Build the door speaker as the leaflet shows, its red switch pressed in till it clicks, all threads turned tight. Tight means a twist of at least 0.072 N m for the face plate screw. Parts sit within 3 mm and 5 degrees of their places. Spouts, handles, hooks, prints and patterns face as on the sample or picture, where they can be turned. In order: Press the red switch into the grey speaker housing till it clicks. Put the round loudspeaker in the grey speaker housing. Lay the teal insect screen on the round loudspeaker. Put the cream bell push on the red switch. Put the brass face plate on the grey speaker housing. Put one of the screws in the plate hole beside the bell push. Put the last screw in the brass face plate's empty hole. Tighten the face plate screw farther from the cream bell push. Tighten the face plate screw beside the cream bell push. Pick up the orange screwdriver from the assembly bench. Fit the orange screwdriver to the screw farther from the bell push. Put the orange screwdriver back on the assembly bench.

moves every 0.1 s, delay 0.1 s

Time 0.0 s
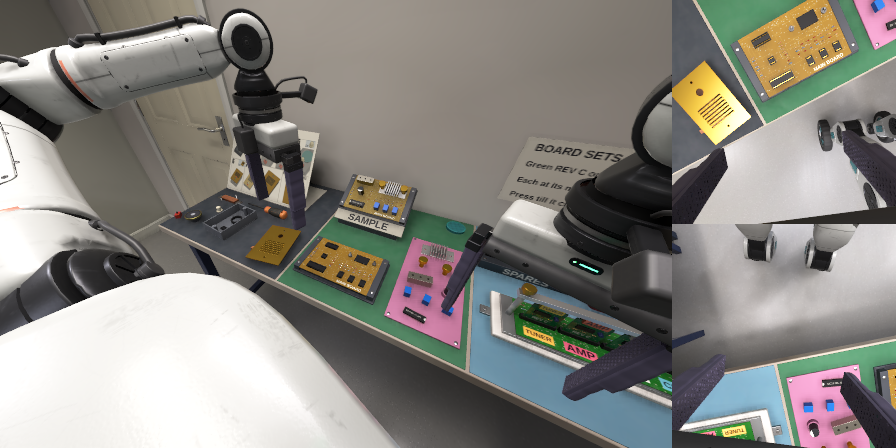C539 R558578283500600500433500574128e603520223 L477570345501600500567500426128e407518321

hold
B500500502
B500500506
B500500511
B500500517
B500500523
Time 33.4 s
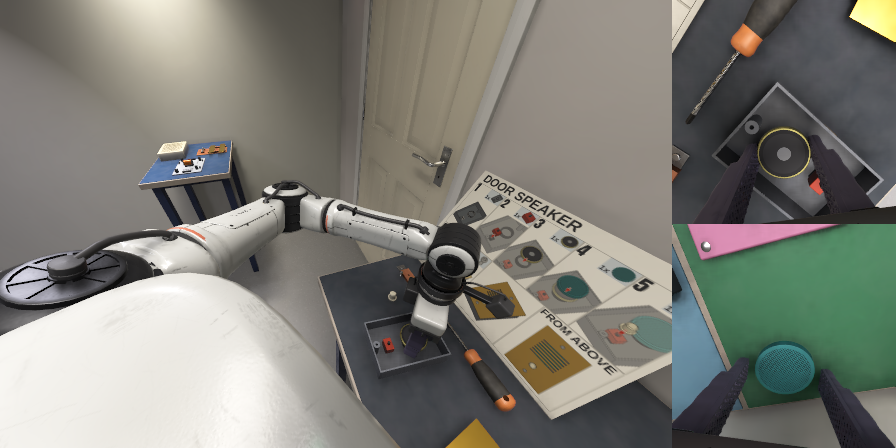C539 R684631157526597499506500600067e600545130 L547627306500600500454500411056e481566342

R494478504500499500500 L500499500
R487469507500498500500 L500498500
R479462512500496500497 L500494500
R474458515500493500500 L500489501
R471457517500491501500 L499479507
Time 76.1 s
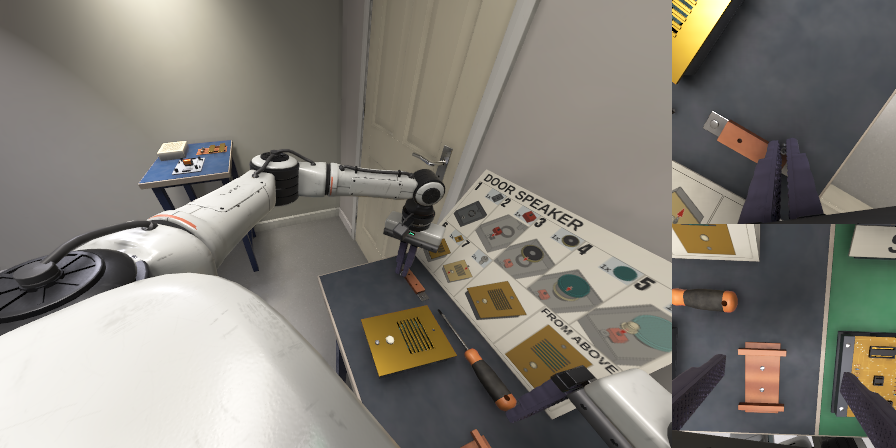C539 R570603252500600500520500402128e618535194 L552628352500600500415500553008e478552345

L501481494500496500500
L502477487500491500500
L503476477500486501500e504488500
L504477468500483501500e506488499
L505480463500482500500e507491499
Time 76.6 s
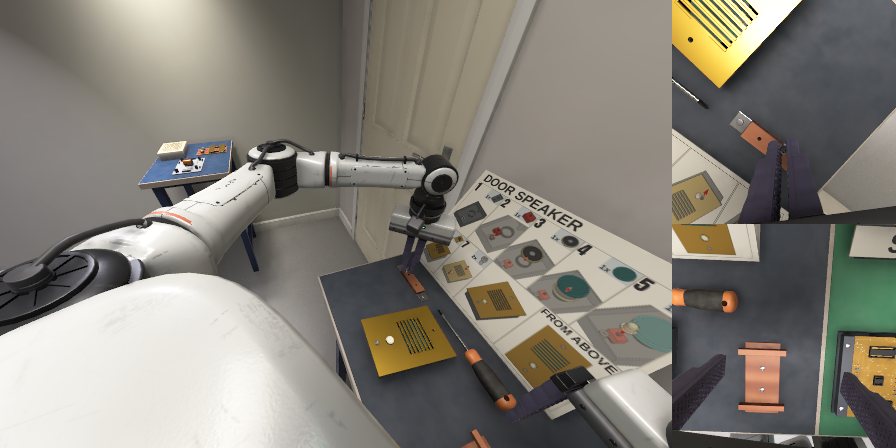C539 R570603252500600500520500402128e618536194 L553617345500600501408500539008e478549346

L505484461499481500500e510495498
L506487460499481501500e513496497
L506488460499481500500e515496496
L505493458500481500500e514498496
L506496459500481500500e516497495
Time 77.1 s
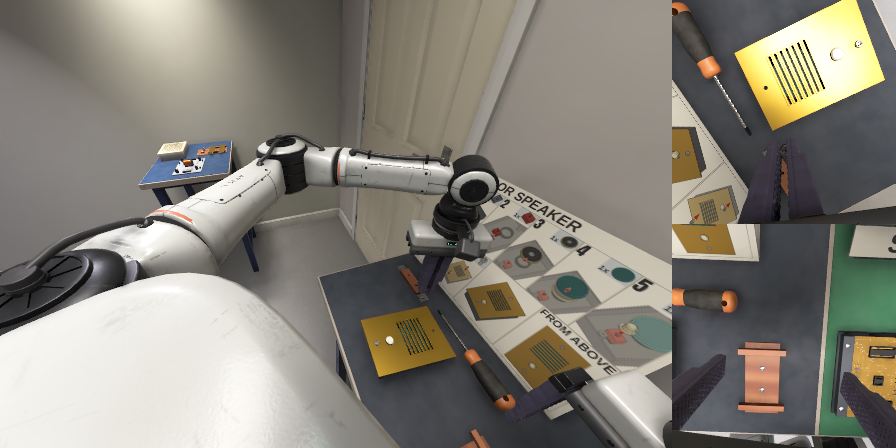C539 R570604252500600500520500402128e618536194 L556609323500600500400500504008e483546345

L504504464499483501500
L503509472499485500500
L501513483500491500500
L501513494500493500500
L501508499500478500500
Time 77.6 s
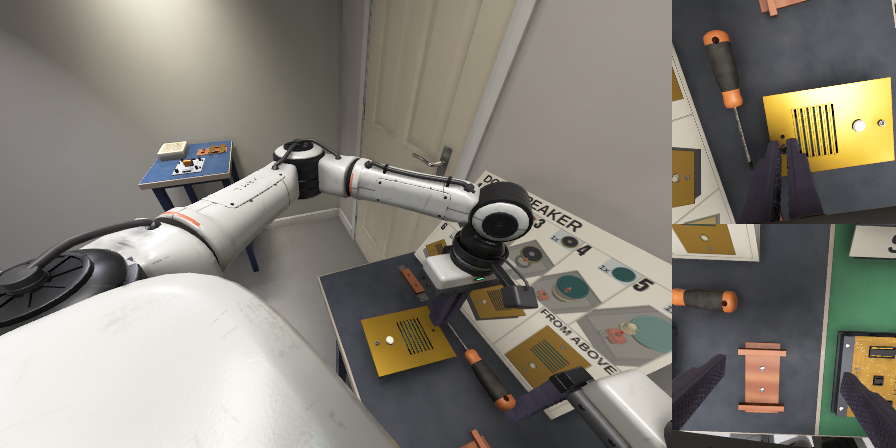C539 R570603252500600500520500402128e618536194 L558613308500600501402500479008e490546342

L500503500500458500500
L500500500500449500500
L500500500500447500500e500500500
L500500500500447500500
L500500500500447500500
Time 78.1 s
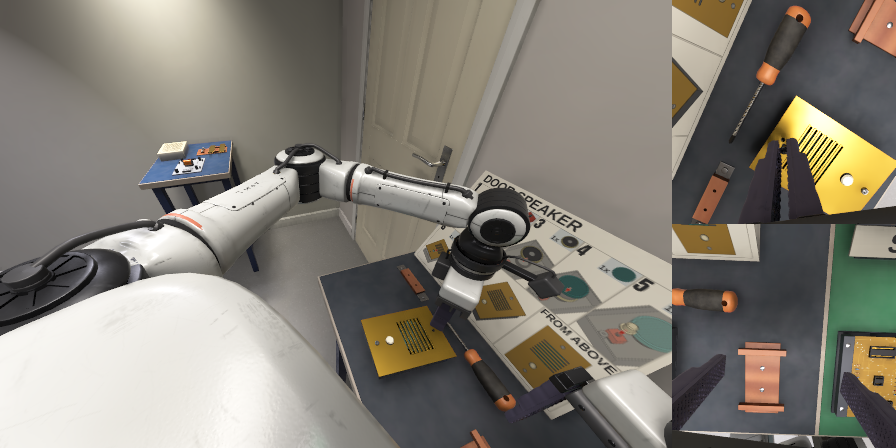C539 R570603252500600500520500402128e618536194 L558614308500600500449500414008e491548342

L499500500500447500500
L500500500500447500500e500500500
L500500500500448500500
L500500500500448500500
L500500500500447500500
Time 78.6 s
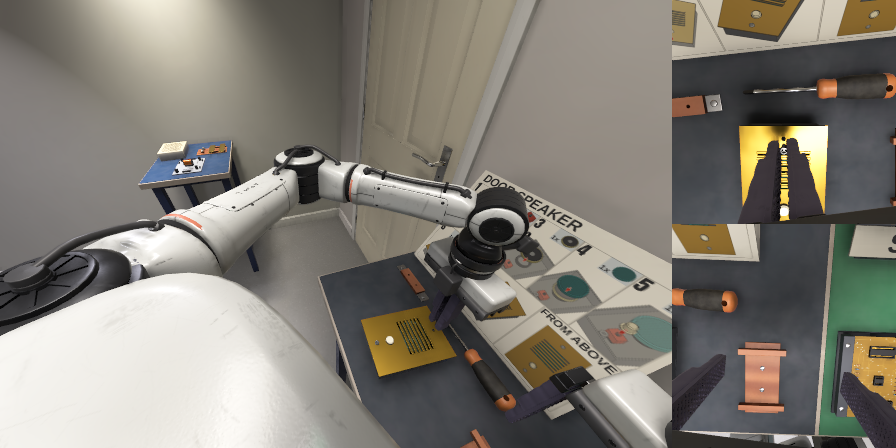C539 R570603252500600500520500402128e618536194 L558614308500600500535500406008e490549342

L500500501500447500500e500499500
L500500500500447501500
L500500500500447500500
L500500500500447500500
L500500500500447500500
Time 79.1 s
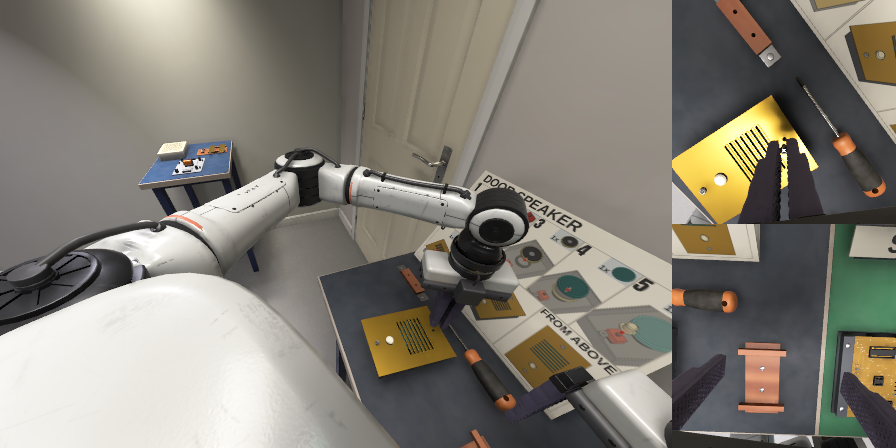C539 R570603252500600500520500402128e618536194 L558614308500600500599500488008e490550342

L500500500500447500500
L500500500500451500500e500500500
L500500500500470500500
L500500500500489500500
hold
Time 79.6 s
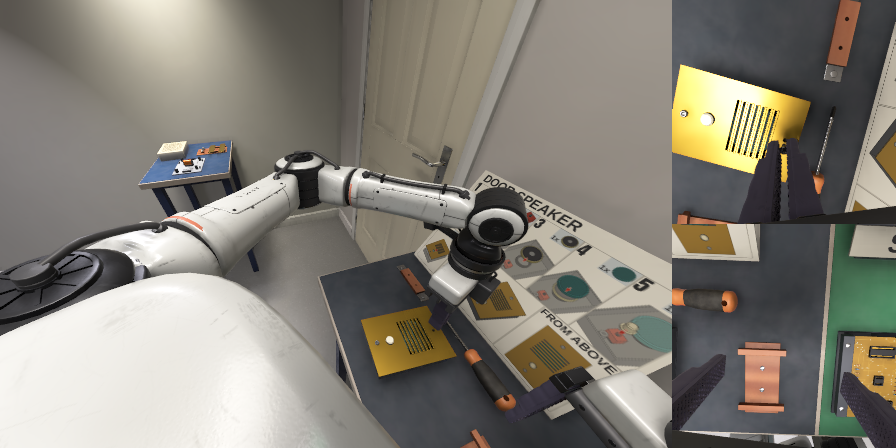C539 R570603252500600500520500402128e618536194 L558614308500600500580500560008e490551342

hold
hold
L501502500
L501504500
L501506500
L501506500
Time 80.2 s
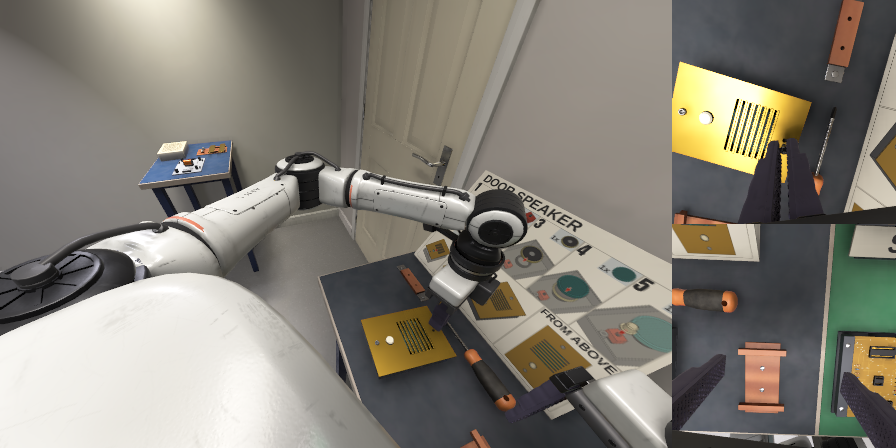C539 R570603252500600500520500402128e618536194 L558615308500600500579500561008e490552341

L500506500
L500506500
L500506500
L500505500
L500504500
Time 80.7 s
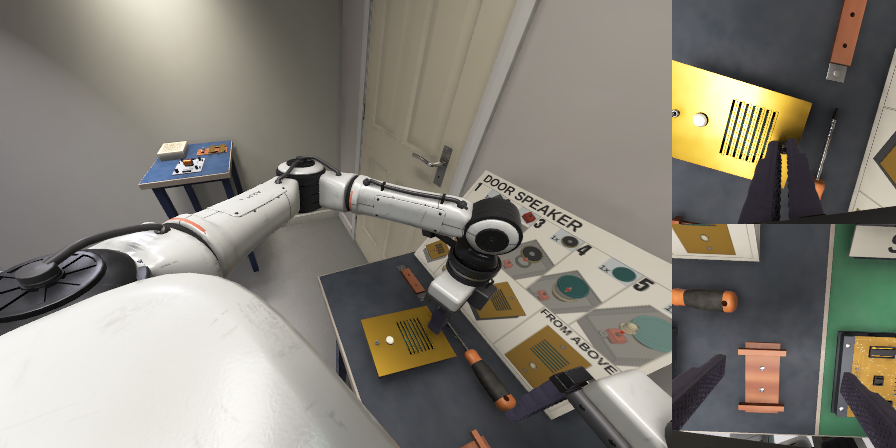C539 R570603252500600500520500402128e618536194 L558618308500600500579500561008e490553341

L500503500
L500503500
L500503500
L500504501
L500506501
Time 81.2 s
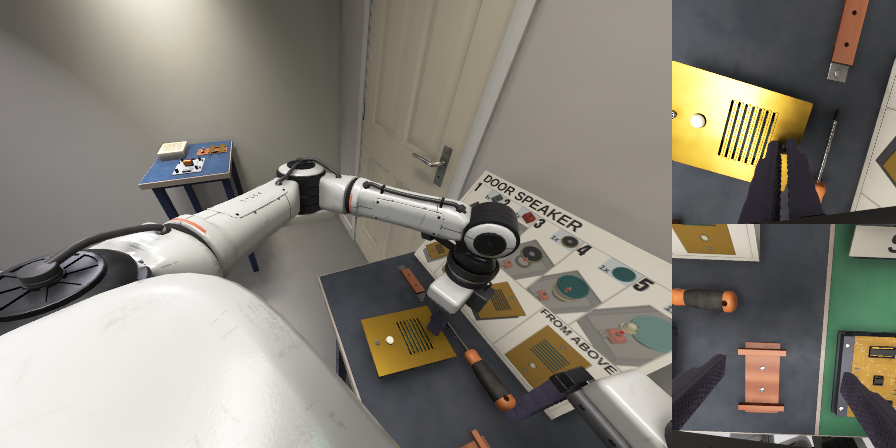C539 R570603252500600500520500402128e618536194 L558620308500600500579500561008e490554341

L500500500
hold
hold
hold
hold
hold
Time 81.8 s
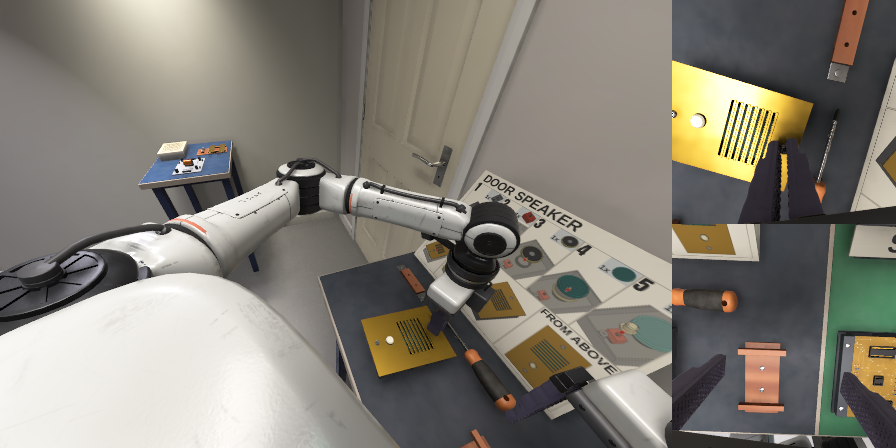C539 R570603252500600500520500402128e618536194 L558620308500600500579500561008e490554341

L500495501
L500489501
L500486500
L500488500
L500493499
hold
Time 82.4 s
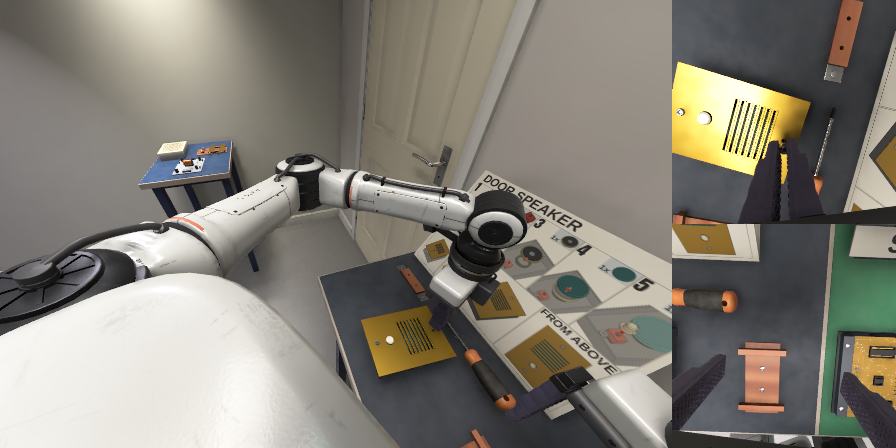C539 R570603252500600500520500402128e618536194 L558615308500600500579500561008e490552341

L500500500
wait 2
L500502500
L500505500
L500506500
L500506500
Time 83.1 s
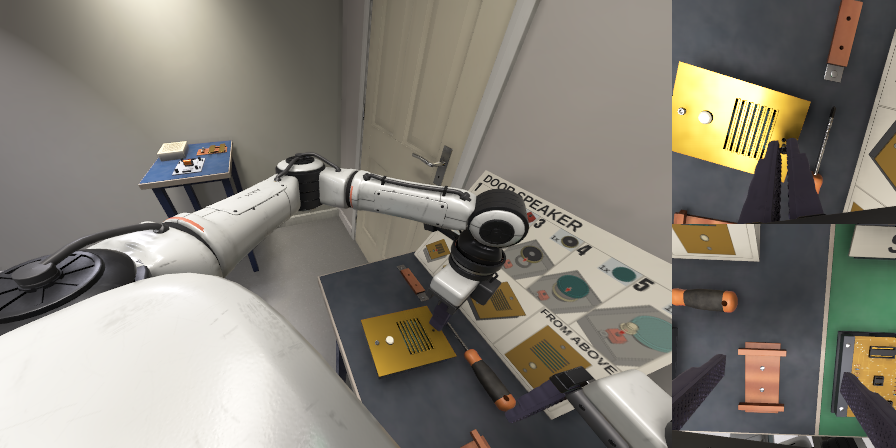C539 R570603252500600500520500402128e618536194 L558615308500600500579500561008e490552341

L500506500
L500506500
L500505500
L500505500
L500504500
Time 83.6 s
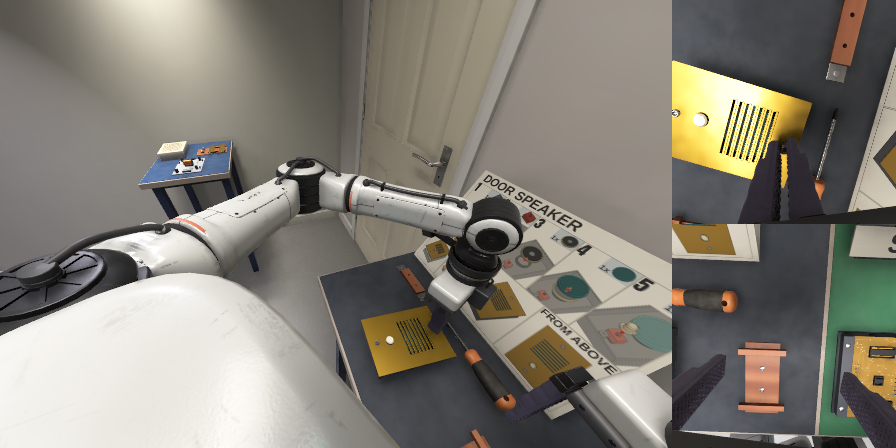C539 R570603252500600500520500402128e618536194 L558618308500600500579500561008e490554341

L500503500
L500503500
L500504500
L500505500
L500505500
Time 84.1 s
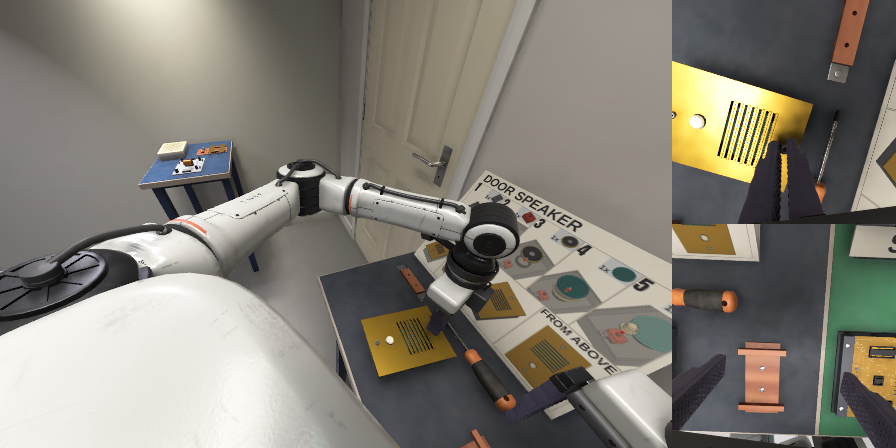C539 R570603252500600500520500402128e618536194 L558620308500600500579500561008e490555341

L500504500
hold
hold
L500501500500522500500
L500501500500545500500e502495500
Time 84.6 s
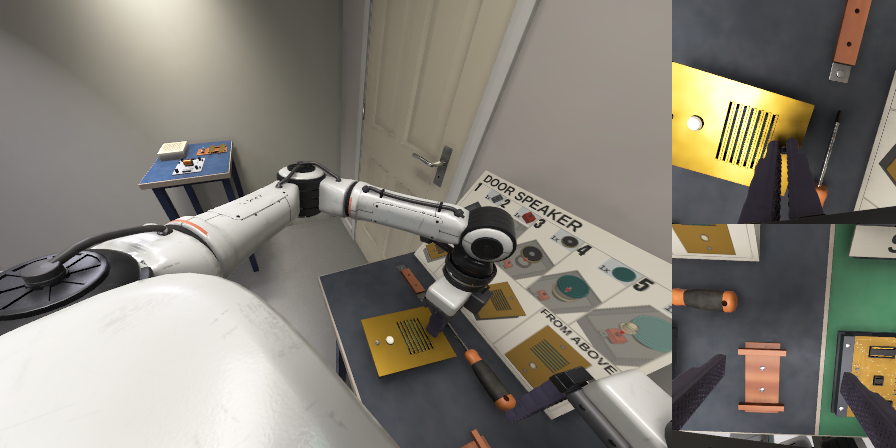C539 R570603252500600500520500402128e618536194 L558622308500600500579500561008e490556341

L500501500500554500500
L500501500500554500500
L500501500500554500500
L500501500500554500500e502494500
L500501500500554500500
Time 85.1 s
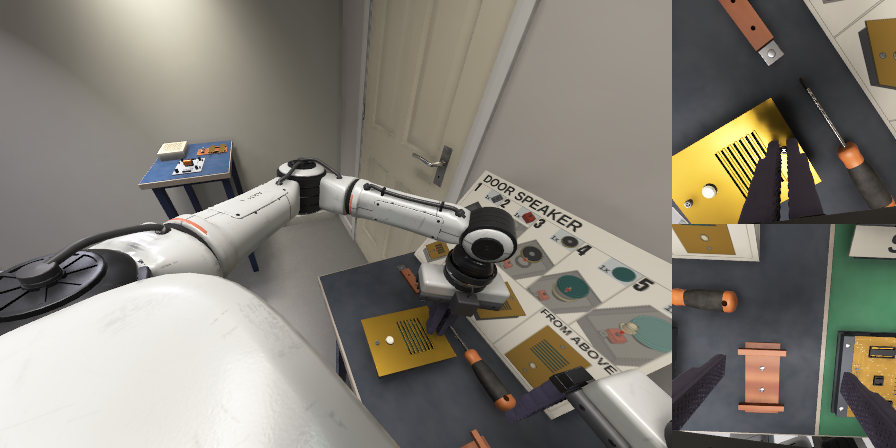C539 R570603252500600500520500402128e618536194 L558622308500600500596500472008e490554341

L500501500500553500500
L500501500499553500500
L500501500499554500500e499496501
L500501500500554500500
L500501500500554500500
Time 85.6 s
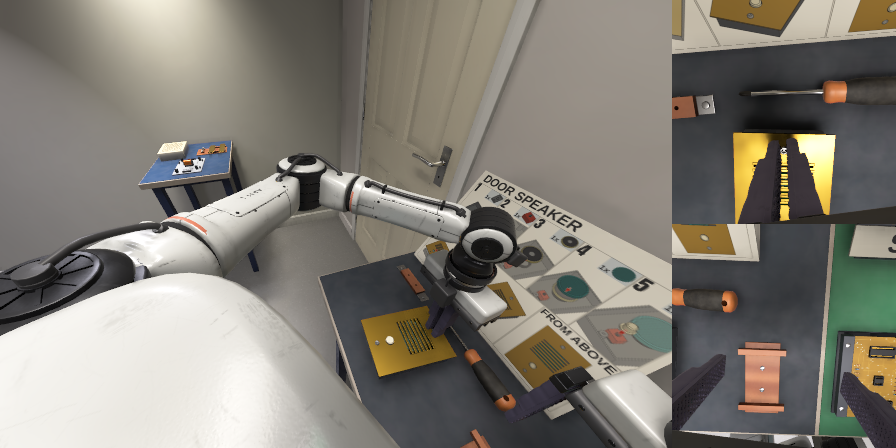C539 R570603252500600500520500402128e618536194 L558622308500600500527500404008e491552341

L500501500500554500500
L500501500500554500500e501496500
L500501500500554500500
L500501500499553500500
L500501500499553500500
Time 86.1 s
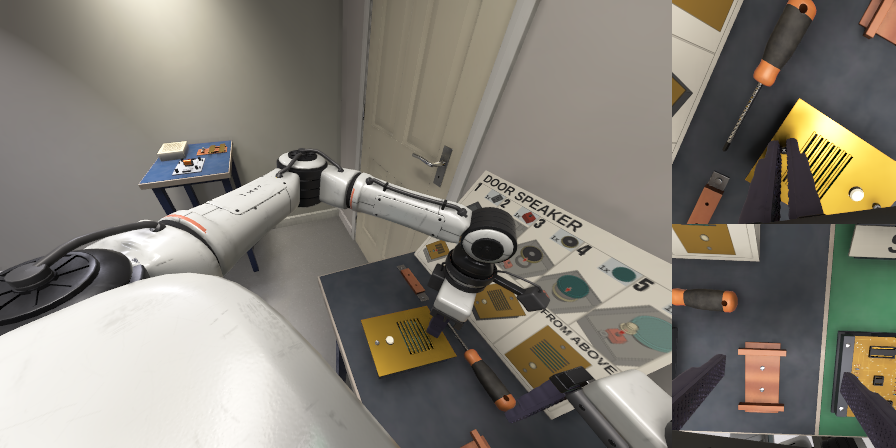C539 R570603252500600500520500402128e618536194 L558622308500600500433500426008e491550342

L500501500500554500500e501496500
L500501500500554500500
L500501500500554500500
L500501500499554500500
L500501500499554500500e501495500
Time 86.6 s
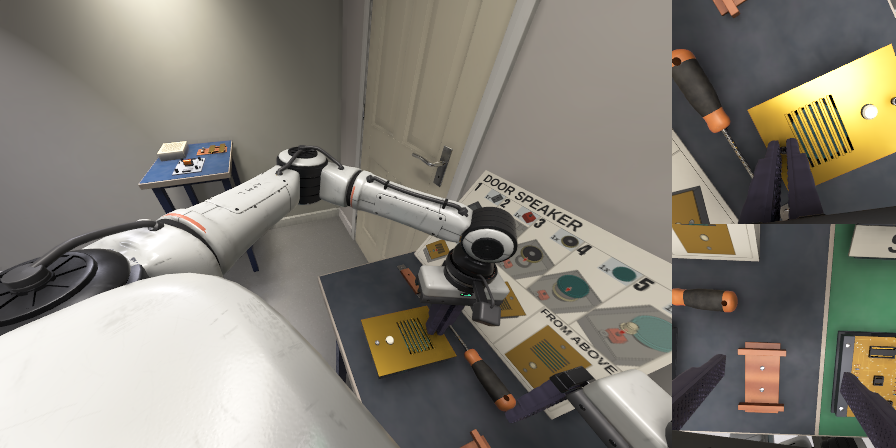C539 R570603252500600500520500402128e618536194 L558622308500600500400500507008e491549342

L500501500500553500500
L500501500500553499500
L500501500499554500500
L500501500500554500500
L500500500500554500500e500498500
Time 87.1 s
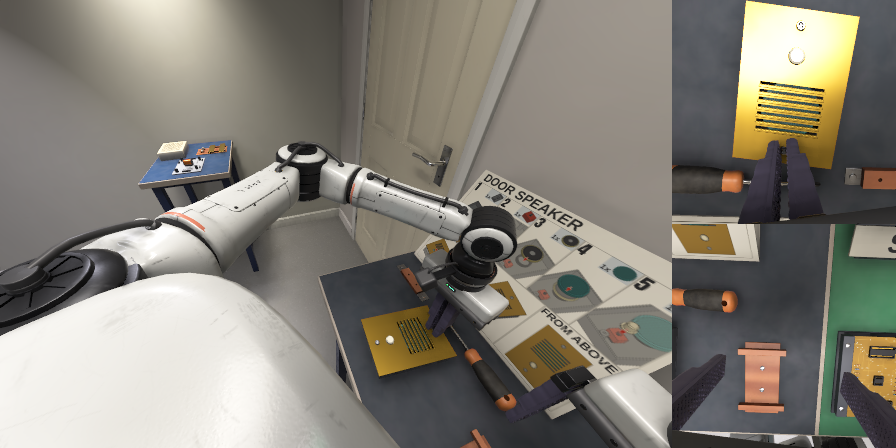C539 R570603252500600500520500402128e618535194 L558621308500600500463500593008e491547342

L500500500499550500500
L500500500500531500500
L500500500500511500500
hold
hold
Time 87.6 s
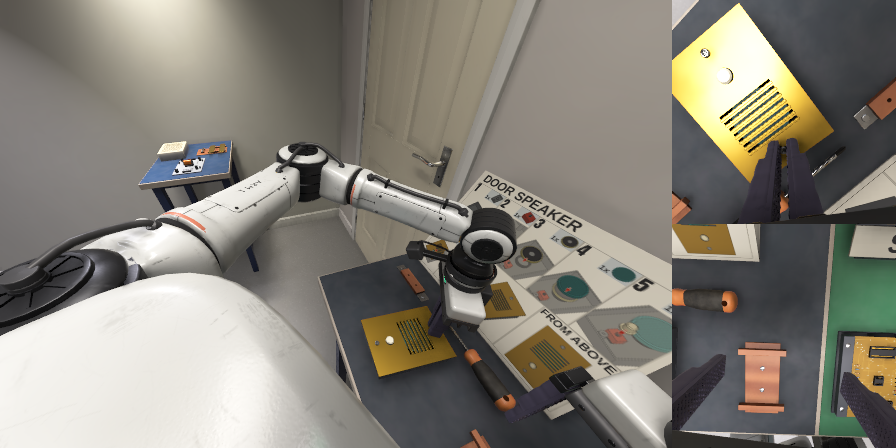C539 R570603252500600500520500402128e618536194 L558622308500600500530500595008e491547342

L500500500500500500510
L500500500500500500505
hold
hold
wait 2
L500500500500498500500
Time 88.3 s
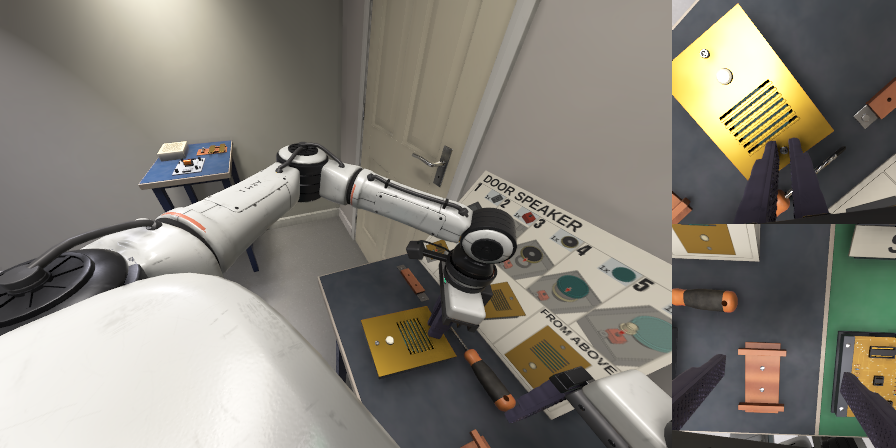C539 R570603252500600500520500402128e618536194 L558622308500600500530500595013e491547342

L500500500499492502500
L500499500499483503500
L500499500500468503500e505497498
L500499500502455502500
L500500500502449501500
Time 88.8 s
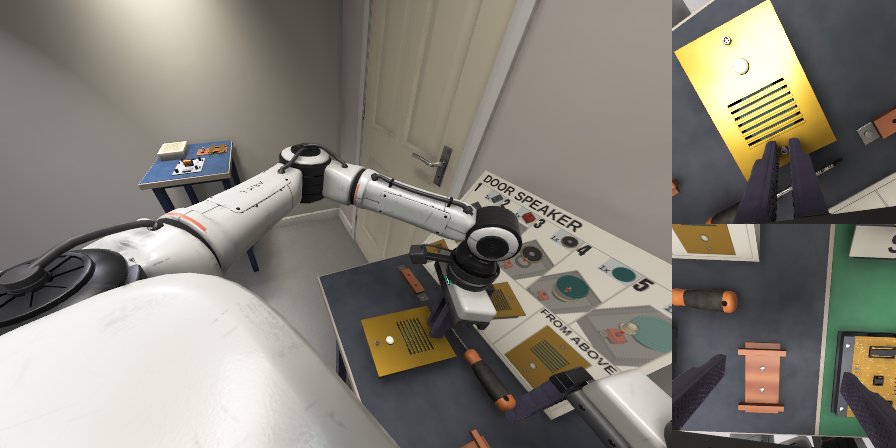C539 R570603252500600500520500402128e618536194 L558622308497600499503501600013e492547341

L500500500502448500500
L500500500502447500500e498499501
L500500500502447500500
L500500500502447501500
L500500500502447501500
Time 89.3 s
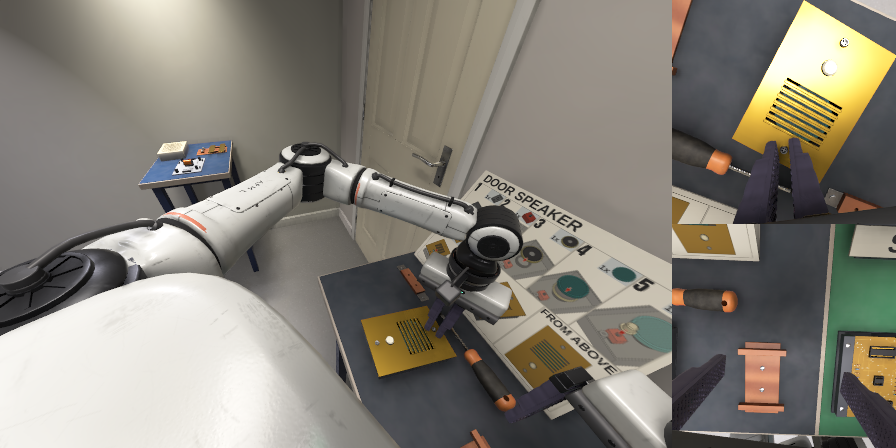C539 R570603252500600500520500402128e618536194 L558622308497600499418498558013e492547341

L500500500502448501500e500500500
L500500500502448501500
L500500500502447501500
L500500500502447500500e500500500
L500500500503448500500
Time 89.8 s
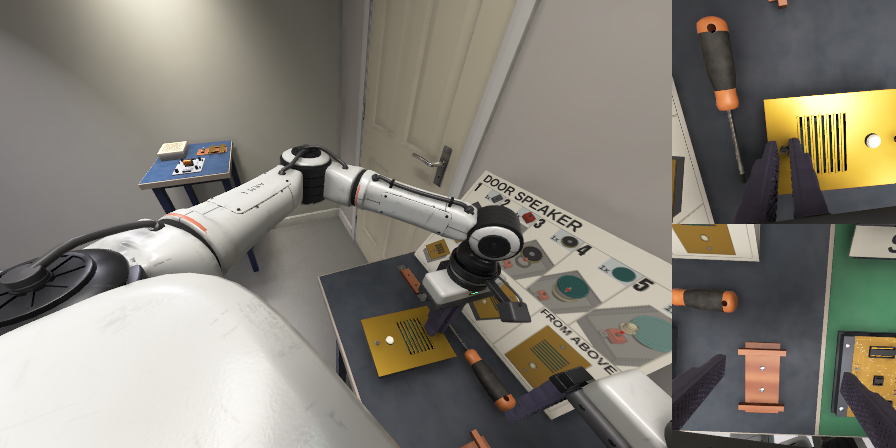C539 R570603252500600500520500402128e618536194 L558622308496600499407496463013e492548341

L500500500502448501500
L500500500501447501500
L500500500502447501500e500500500
L500500500502447501500
L500500500502448500500
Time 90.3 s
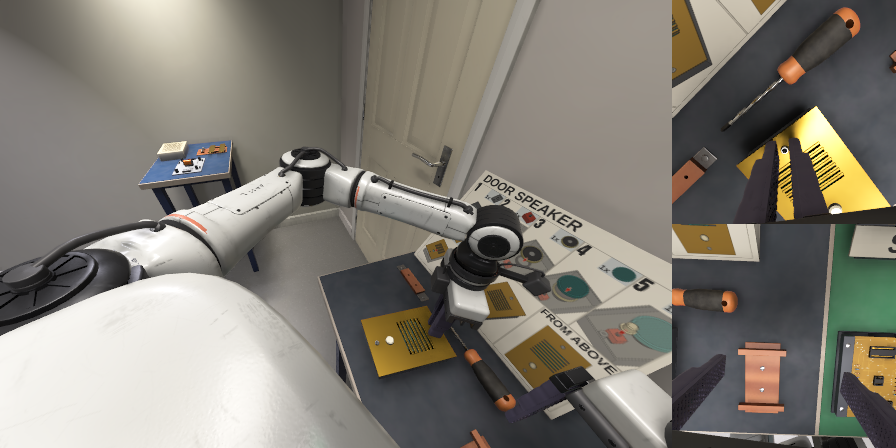C539 R570603252500600500520500402128e618536194 L558621308497600499470498404013e492549341

L500501500502448500500e500500500
L500501500502447501500
L500500500502447501500
L500500499502447500500
L500500500502447500500e500500500
